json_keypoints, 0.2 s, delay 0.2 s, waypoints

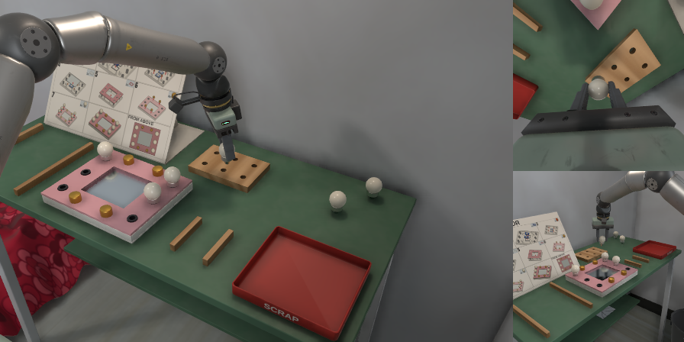R 698 -52 106, 14 -12 -98, 67 74 0, 36. Base. Camera -82 -535 702, 72 37 -58, 48 -88 3
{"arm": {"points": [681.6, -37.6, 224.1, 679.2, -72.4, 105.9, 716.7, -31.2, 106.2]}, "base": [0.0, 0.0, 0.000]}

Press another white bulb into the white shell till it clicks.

{"arm": {"points": [622.1, 72.9, 228.2, 622.0, 42.2, 110.0, 652.4, 75.0, 110.0]}, "base": [-0.4, 0.0, 0.000]}
